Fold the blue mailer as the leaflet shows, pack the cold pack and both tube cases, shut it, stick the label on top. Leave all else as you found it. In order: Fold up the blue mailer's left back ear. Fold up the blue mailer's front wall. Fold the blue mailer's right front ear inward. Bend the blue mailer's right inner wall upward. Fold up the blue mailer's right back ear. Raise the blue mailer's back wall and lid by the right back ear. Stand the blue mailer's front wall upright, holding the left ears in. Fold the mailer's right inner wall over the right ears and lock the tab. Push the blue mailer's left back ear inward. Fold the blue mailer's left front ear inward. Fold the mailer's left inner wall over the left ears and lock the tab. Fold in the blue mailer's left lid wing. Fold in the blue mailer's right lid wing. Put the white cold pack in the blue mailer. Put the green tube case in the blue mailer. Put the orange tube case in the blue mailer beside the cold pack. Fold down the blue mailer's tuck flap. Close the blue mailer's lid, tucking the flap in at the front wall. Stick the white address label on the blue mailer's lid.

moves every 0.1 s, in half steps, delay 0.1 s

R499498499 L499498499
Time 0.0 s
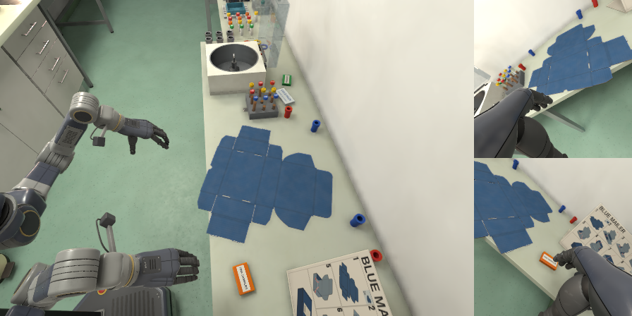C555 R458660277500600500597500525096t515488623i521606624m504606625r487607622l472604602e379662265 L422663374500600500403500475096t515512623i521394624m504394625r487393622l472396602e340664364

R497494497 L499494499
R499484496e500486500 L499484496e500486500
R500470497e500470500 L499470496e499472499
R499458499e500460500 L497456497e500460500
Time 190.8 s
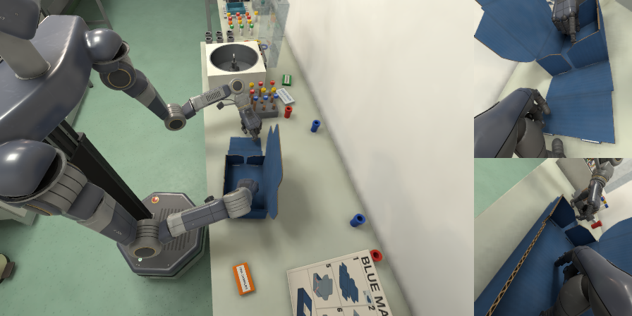C555 R510705346522598499507499600063t513494624i514598626m506545563r490543556l478542551e432678299 L514706423507599490447512584028t517483607i516424608m506457574r490460566l478461560e432678427

L496520496
L495524497500498500500
L495522497
L498514491500498500500
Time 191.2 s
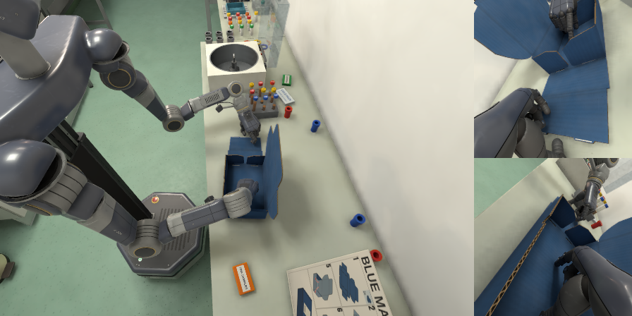C555 R510705346522598499507499600063t513494624i514598626m506545563r490543556l478542551e432678299 L513710422507599490446513583027t516482607i516424608m506457574r490460566l478461560e429679426

L501512486
L500510482
L500510482
L501504486
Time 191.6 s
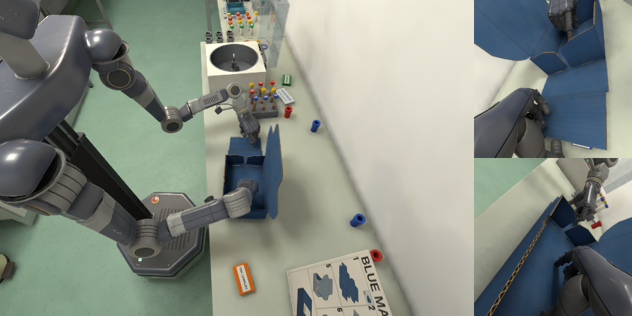C555 R510705346522597499507499600063t513494624i514598626m506545563r490543556l478542551e432678299 L513710420508599491445512583028t514483607i516424608m506457574r490460566l478461560e428680425

L501496489496500501500t503500500
L501488489493500498500
L502480490489500494500t504498499
L499474487484500491500
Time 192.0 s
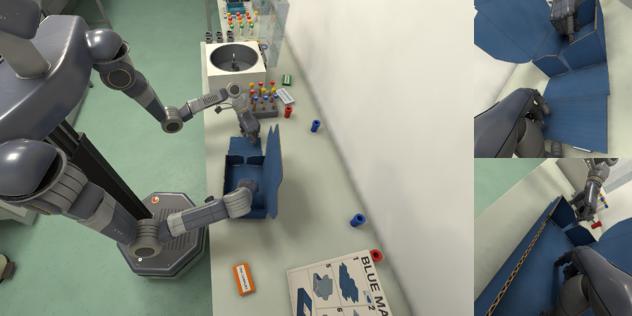C555 R510705346522598499507499600063t513493624i514597626m506545563r490543556l478542551e432678299 L513707420510599487446517582030t514485608i516424608m506457574r490460566l478461560e428680425

L499470484481500490500t505497498
L498468480479502489500
L500466476478502487500t506496498
L499466469479500489500t506497498
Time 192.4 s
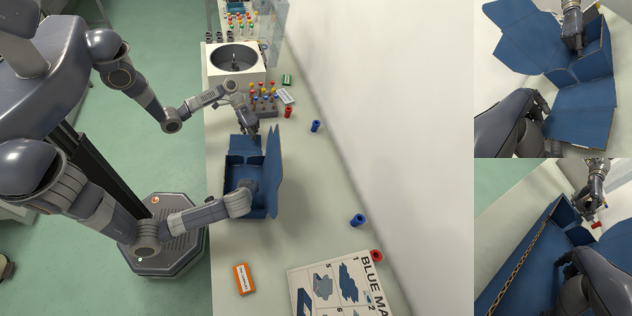C555 R510705346522598500507499600063t513493624i514597626m506545563r490543556l478542551e432678299 L513699418519594472448533579028t515483607i516424608m506457574r490460566l478461560e427680425

L499468460482500489500t505497498
L499474450486500494500
L499482445t504500499
L499494442503500503500t503502500
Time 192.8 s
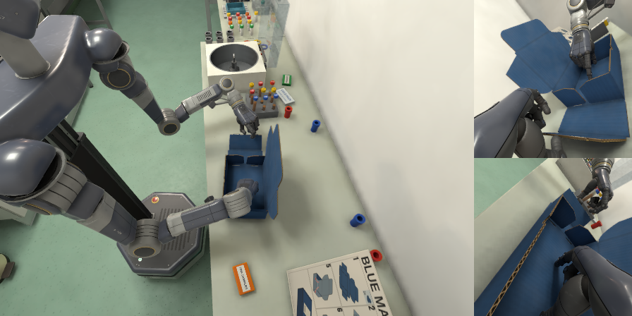C555 R510705346522598499507499600063t513494624i514597626m506545563r490543556l478542551e432678299 L512691410524590464450543575024t517479605i516424608m506457574r490460566l478461560e424681422

L500504443509500508500
L499510460508500506500t502504501
L501510483t501506502
hold
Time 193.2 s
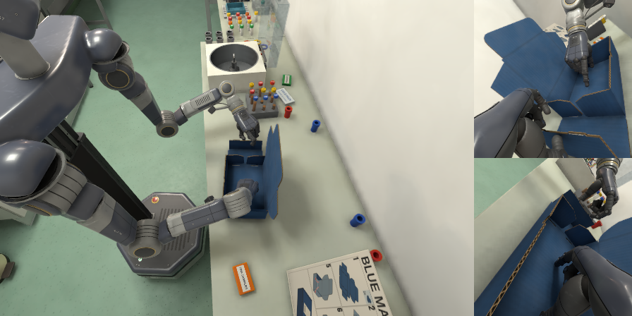C555 R510705346522598499507499600063t513494624i514598626m506545563r490543556l478542551e432678299 L512692402521593469449537578026t519481606i516424608m506457574r490460566l478461560e424682421

Lt499504501
Lt499502500
Lt498501500
hold
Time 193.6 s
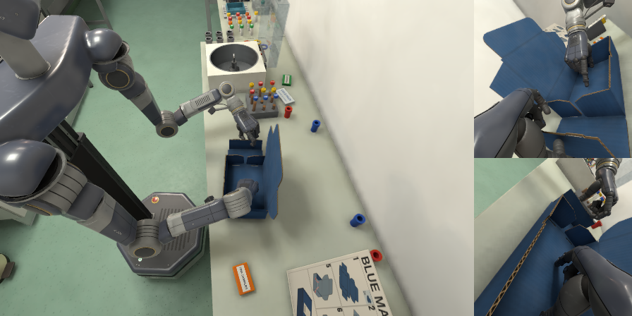C555 R510705346522598499507499600063t513494624i514598626m506545563r490543556l478542551e432678299 L512692402521593469449538577029t518484607i516424608m506457574r490460566l478461560e424682421

hold
Lt499499499
Lt499500500i500501500
L501504499504506502500i500505500
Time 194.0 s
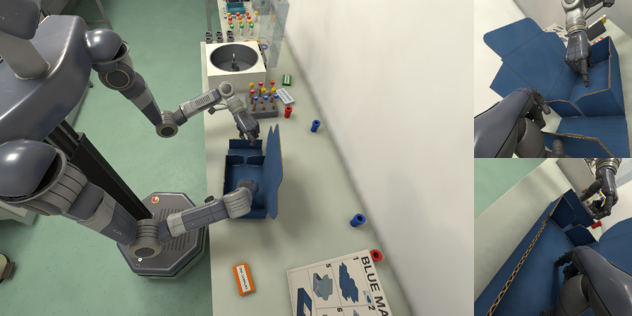C555 R510705346522598499507499600063t513494624i514598626m506545563r490543556l478542551e432678299 L512692402521593469449538577029t516484607i516424608m506457574r490460566l478461560e423682421

L500506503508516503500i501505500
L500508506512520505500i500505500
L498508507514520506500i501505500
L498508507512522505500i501505500
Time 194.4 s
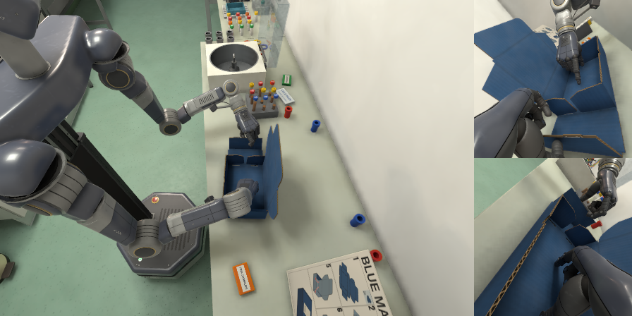C555 R510705346522598499507499600063t513494624i514598626m506545563r490543556l478542551e432678299 L511693404514596474459529586026t515485607i517430608m506457574r490460566l478461560e429680423

L498508507512522505500i501505500
L498508507512522505500i500505500
L498508507514522504500i500505500
L498508507514522504500i500505500
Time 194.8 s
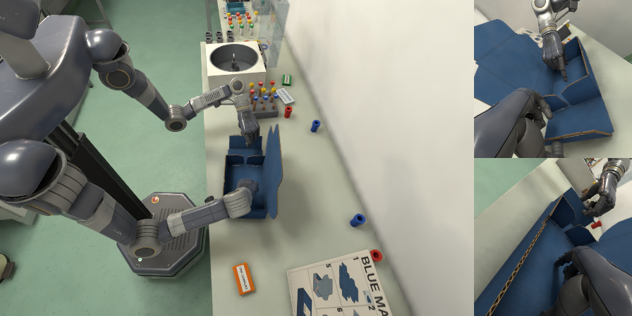C555 R510705346522598499507499600063t513494624i514598626m506545563r490543556l478542551e432678299 L510695406507598482474519595023t515485607i518436608m506457574r490460566l478461560e434677426

L497506505514520506500i501505500
L497508505514520506500i501505500
L498508504512522505500i501505500
L500506503510516502500i500505500
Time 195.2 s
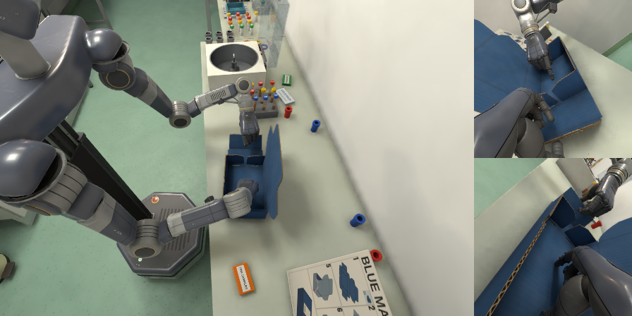C555 R510705346522598499507499600063t513494624i514598626m506545563r490543556l478542551e432678299 L509696408502599490487510599021t516485607i519441608m506457574r490460566l478461560e438675428

L501502501504506502500i500505500
Li500505500
L501500499500500500500t500497500i500502499
L501502499t501491498i502506495m500500498r500500498l501500498
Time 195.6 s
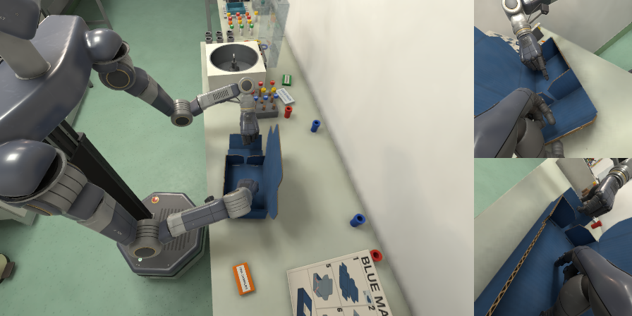C555 R510705346522598499507499600063t513494624i514598626m506545563r490543556l478542551e432678299 L508696408501600493492507599018t516484607i519447608m506457574r490460566l478461560e440673429

Lt502484496i503511491m500500497r500500497l501500497
Lt502481495i503514490m500500497r500500497
L502486493t501487496i502509494m500500497r500500497l501500497
L502458485t502484494i502512495m500500497r500500497
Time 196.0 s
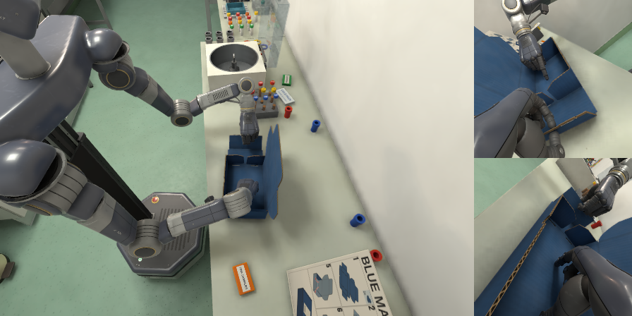C555 R510705346522598499507499600063t513494624i514598626m506545563r490543556l478542551e432678299 L508695408501600493492507599000t517470605i521455602m506457571r490460563l479461556e441673429

L503442473t502484493i502513493m500500497l501499498
L502442463t502484491i503515490m500500497r500500497l500500498
L503448455t503485489i504516486m500500497l500500498
L502456445m500500497r500499497l500500498
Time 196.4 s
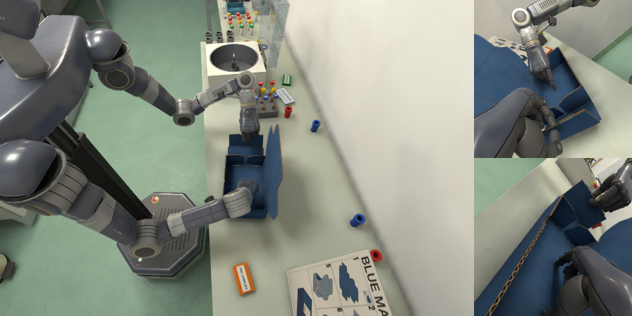C555 R510705346522598499507499600063t513494624i514598626m506545563r490543556l478542551e432678299 L508683400501600493492507599000t516467608i520454606m506457567r490460559l479461554e444671427

L501470453
L503486476m500499498l500499499
hold
Lm500499498r499499499l500499499
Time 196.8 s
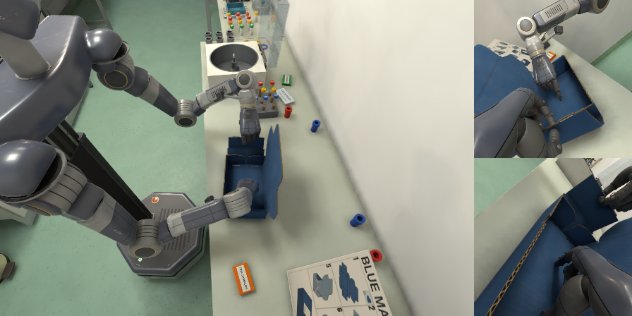C555 R510705346522598499507499600063t513494624i514597626m506545563r490543556l478542551e432678299 L508679394501600493492507599000t516467608i520453607m506456564r490459557l479460552e446670426

hold
L504508513t502492495i502509493
L504520534t500501500i500501500m500500501r501501501l500500501
L506520543499498501500t500502500i500499501
L507510534497492500500t500503500i500497501
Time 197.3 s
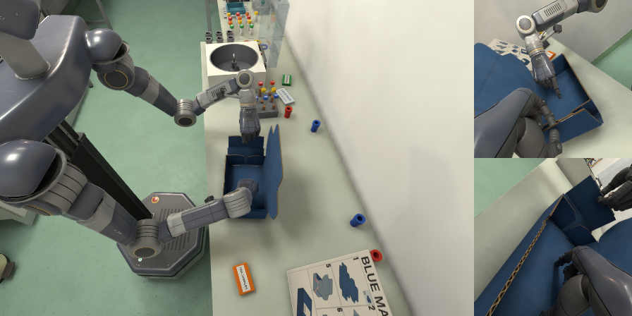C555 R510705346522598499507499600063t513494624i514598626m506545563r490543556l478542551e432678299 L508682399501600493492507599000t516468609i520453607m506455563r490459557l478459552e445671427

L506496527494484500500t500504499i499496501
L506482524492474500500t500507500i498488500m500501503r500500502l500501501
L507474523490470498500t499512499i497480500m500501506r500501503l501501504
L506472519490472498500t499513503i498478500m500500505r499499504l500501503
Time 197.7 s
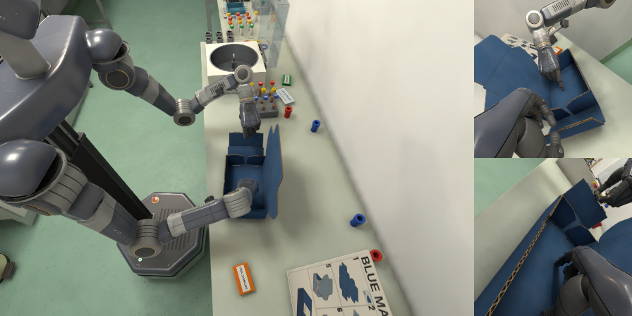C555 R510705346522598499507499600063t513494624i514598626m506545563r490543556l478542551e432678299 L509679405503599488478513597009t516474608i519445608m506456566r491460559l478460553e442672428

L505478514493478498500t499509501i498483500m500500503r499500504
Lt500502499m500500505r499500504l500500502
Lt500498497r500501503
Lt501498498r500500502
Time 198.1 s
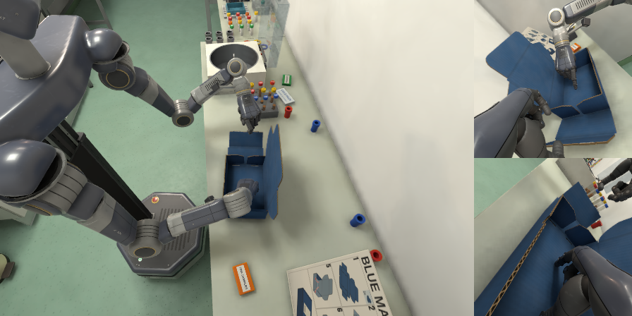C555 R510705346522598499507499600063t513494624i514598626m506545563r490543556l478542551e432678299 L510675408506599484466517592029t515484608i516424608m506457572r490460564l478461557e441673428

Lt501499499r500500502l500500502
Lt501500501i500499502
Lt501504508i498493510
Lt502514515i498482516
Lt498524515i499477513
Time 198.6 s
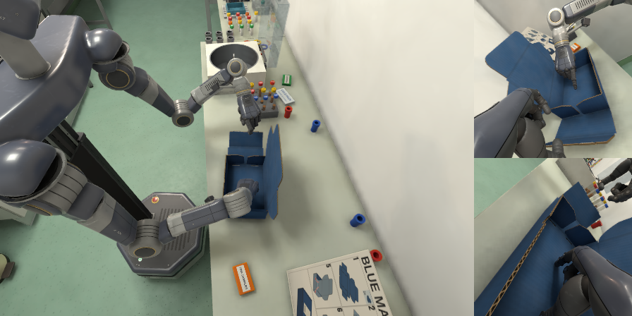C555 R510705346522598499507499600063t513494624i514598626m506545563r490543556l478542551e432678299 L510675408506599484466517592030t517483609i516422612m506456574r490460566l478461559e441673428

Lt498524508i501483506l501500501
hold
Li501495499
Lt500503499
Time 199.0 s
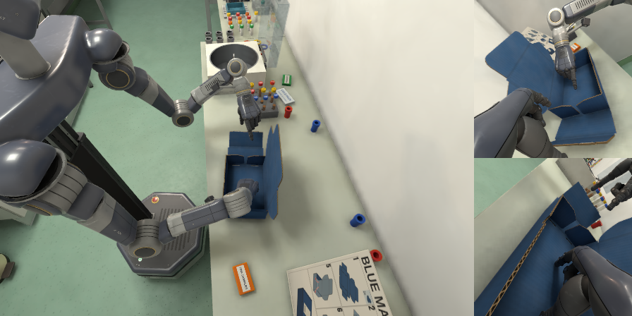C555 R510705346522598499507499600063t513494624i514598626m506545563r490543556l478542551e432678299 L510675408506599484466517593069t515510624i515398625m506456574r490460566l479461560e441673428

hold
Lt500501500
L499508514495496497500t500488502i500514502
L494522548485490495500t500483502i500518502
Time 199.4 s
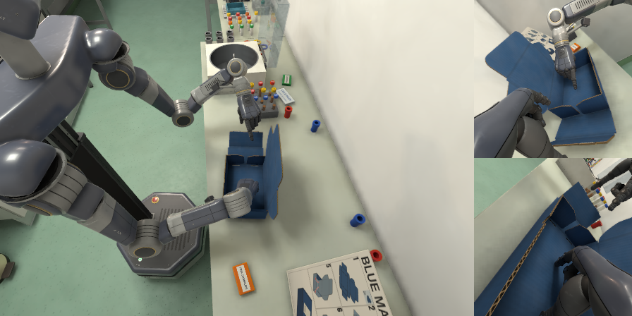C555 R510705346522598499507499600063t513494624i514598626m506545563r490543556l478542551e432678299 L510676408507598484466518592072t515512623i515395624m506456574r490460566l479461560e440674428

L490534570478488490500t500486501i500516501
L489538577477486489500i500512500
L489538574477486489500i500512500
L489540569477486489500t500498498i500505500
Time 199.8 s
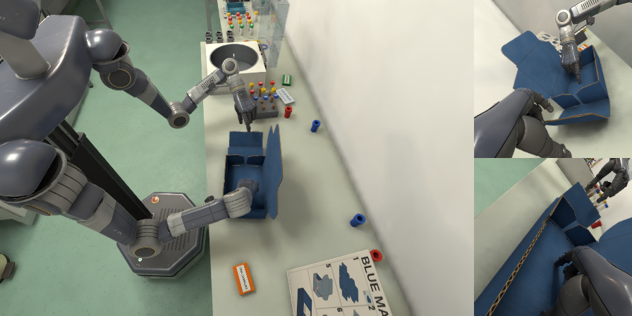C555 R510705346522597499507499600063t513494624i514597626m506545563r490543556l478542551e432678299 L507682423516594469459535584045t515496626i515416625m506456574r490460566l479461560e432677429

L491542556481486490500t500492499i500505500
L495546531488490495500t500489500
L501548504493494498500t500498500i500503500
L505552482500498500500t500489499i501514498m500500499r500499498l500500498
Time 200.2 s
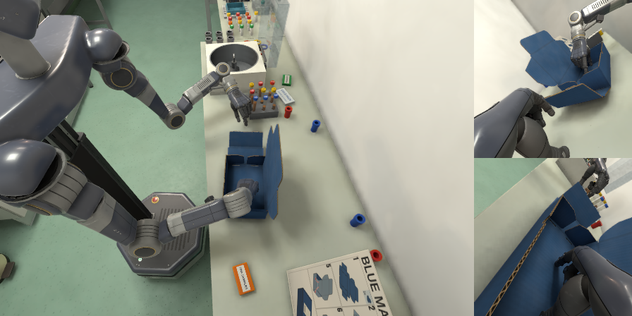C555 R510705346522597499507499600063t513494624i514597626m506545563r490543556l478542551e432678299 L506690432525588459455548575035t515489624i515422626m506456574r490460566l479461560e429679429

L506546465500500500500t500497500i499500500m500500501r500499500l500501500
L503528449493500495500t500496500
L502508442488500492500i499493501m500500501r500500501l500500501
L503490444489500494500
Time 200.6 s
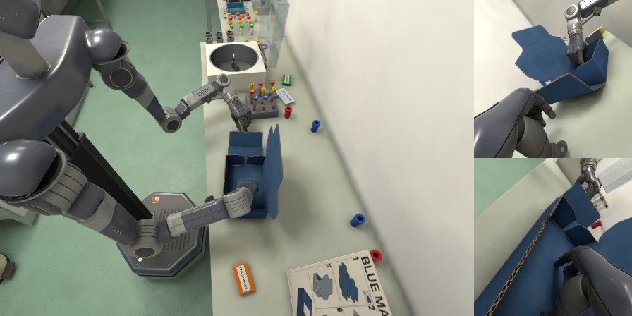C555 R510705346522598499507499600063t513494624i514598626m506545563r490543556l478542551e432678299 L506699424527585455456552573029t515484624i515424625m506456575r490459566l479462560e423681424

L505478445488500492500
L505474445481500488500
L503474441475500484500
L504476438474500486500
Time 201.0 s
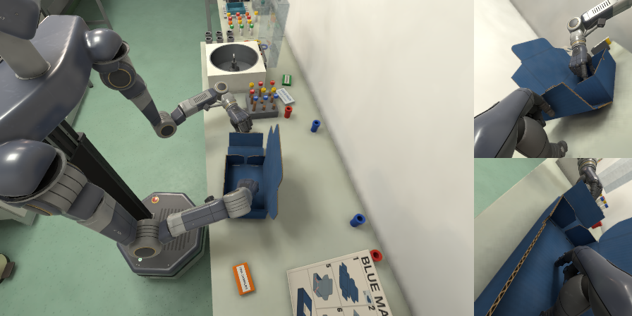C555 R510705346522597499507499600063t513494624i514597626m506545563r490543556l478542551e432678299 L507694411534576445460564565029t515484624i515423626m506456575r490459566l478461560e418683419

L504480435479500489500
L504486432485500492500
L504492429490502495500
L504498432499504499500i501498500
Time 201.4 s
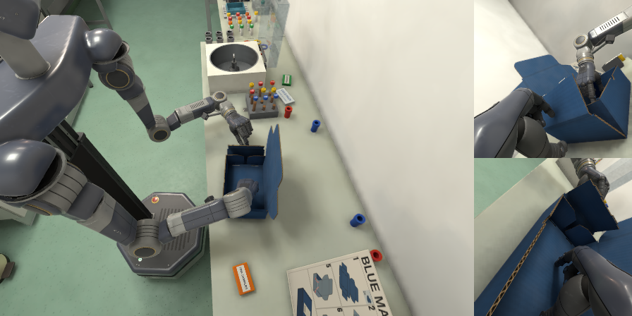C555 R510705346522597499507499600063t513494624i514597626m506545563r490543556l478542551e432678299 L507689399539566436466575556028t515484624i515424626m506457575r490459566l478461560e414684416

L503502444504506502500
L505504461508510503500
L506504473515514508500i500499499
L505504482523518511500
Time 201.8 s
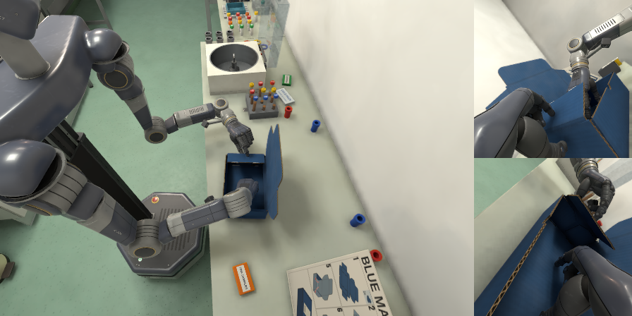C555 R510705346522597499507499600063t513494624i513598626m506545563r490543556l478542551e432678299 L508689386535568435469573560029t515484624i515422625m506457575r490459566l478461560e414684415

L506504486528520513500
L505506488529518512500i500501500
L505506488529518512500t500496500i500503501
L503506489528518510500t501492499i501507500m500500498r500500498l501500498
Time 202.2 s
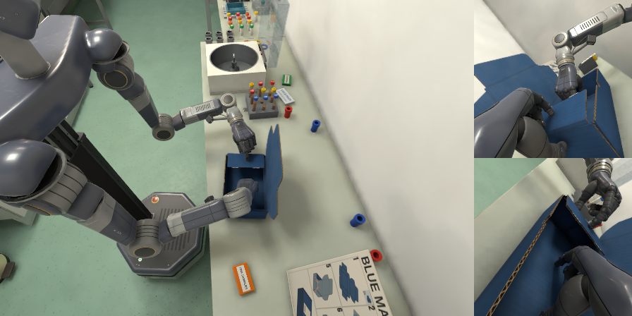C555 R510705346522597499507499600063t513494624i513597626m506545563r490543556l478542551e432678299 L508690384520583447473556578030t515484624i515421625m506457575r490459566l478461560e424682418

L503506489529518509500m500500497r500500497
L503506489528520507500t501492499i501506499m500500497l501500497e540484518
L502504490522516507500t501492499m500500497r500500497
L500504494511508503500t500493499i500502500m500500497r500500497l500500498
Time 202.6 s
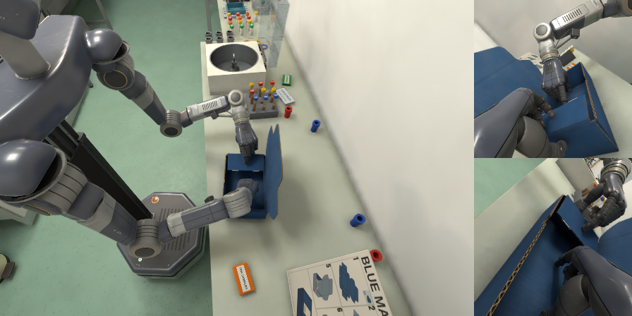C555 R510705346522597499507499600063t513494624i514597626m506545563r490543556l478542551e432678299 L507691383508593464482537591026t515482624i515426625m506456572r490459564l479461557e432679421

Lt500495500i500500501m500500497r500500497l500500498
L502502496t500497500i500499501m500500497r500499498l500499498
Li500499500m500500499l500499500
L502504496504502502500t501492499i501504500m500500501r500500501
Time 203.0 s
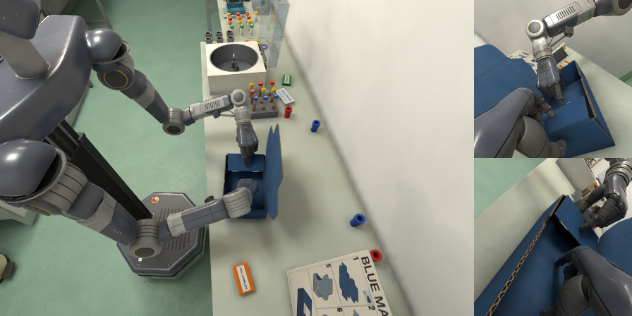C555 R510705346522597499507499600063t513494624i514597626m506545563r490543556l478542551e432678299 L507691383506594467483534593026t515482624i515425625m506456568r490459560l479460555e433678421

L502506496515508502500m500500502
L500508494524512503500t501491499i500506500l500500501
L499510496527514503500t501491499i500506499m500500501r500500501
L499510496527514503500i500506499
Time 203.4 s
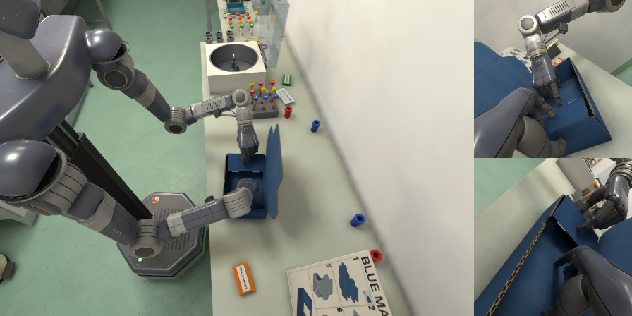C555 R510705346522598499507499600063t513494624i514597626m506545563r490543556l478542551e432678299 L507692383503598479489521597022t515479624i515428625m506456570r490459562l478460556e437676422

L500510497524510503500t501492499i501506499m500500501
L499510499521510503500
L497510500520510501500t500493499i501506499
L499508501517508501500t501492499i501507499
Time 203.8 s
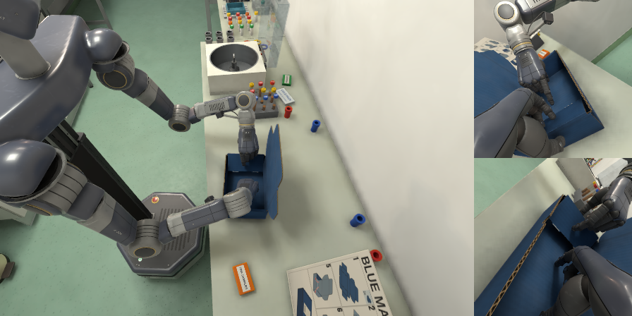C555 R510705346522598499507499600063t513494624i514598626m506545563r490543556l478542551e432678299 L506694384501600495496505600017t515475624i515430625m506457570r490459562l478460556e441674422

L500508503510504502500t501492499i501508499m500500499
L501506504t501491498i501509498r500500499
L503504503497500500500t501490498i501510498
L503504503490500498500t502489497i501510497m500500499l501500499
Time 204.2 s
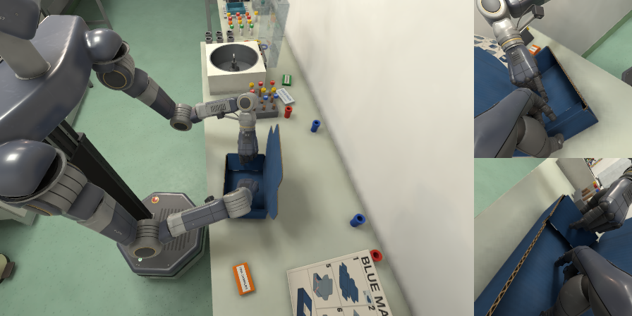C555 R510705346522598499507499600063t513494624i514598626m506545563r490543556l478542551e432678299 L506695385500600503500497600010t515470623i516435624m506457569r490459562l478460556e442673423

L501506504484498501500t502489497i501511497
L501506504484498501500t501488497i501511497r500499499
Lt502488497i502512497m500499499l500500499
Lt502488497i502514496
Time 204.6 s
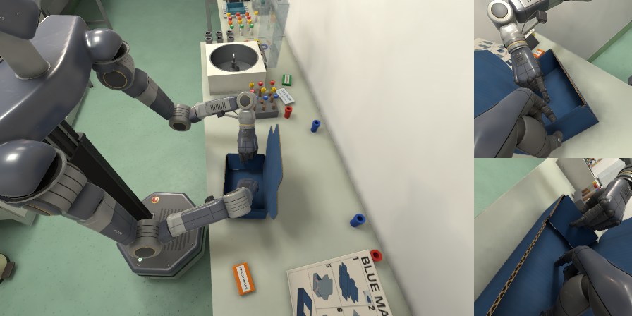C555 R510705346522597499507499600063t513494624i514598626m506545563r490543556l478542551e432678299 L506695386501600493499507600005t515467623i515437624m506457569r490459561l479460555e440674423

Lt503487496i503516495r499500499
Lt503485496i503517494m500500499
Lt503484495i503518494r500500499l500500499
Lt503483494i502519493m500500499
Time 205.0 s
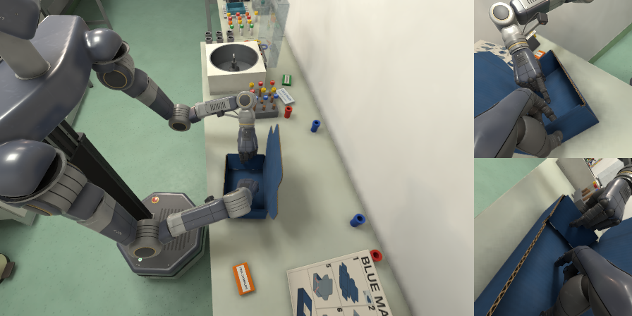C555 R510705346522597499507499600063t513494624i514597626m506545563r490543556l478542551e432678299 L506695386501600493499507600005t515466623i517437624m506456567r490459560l478460554e440674423

Lt503482494i502520492m500500499r500499499l500499499
Lt503481493i503521491m500500499r500499499
hold
Lt504479492i504523491m500500499r500500499l501500499
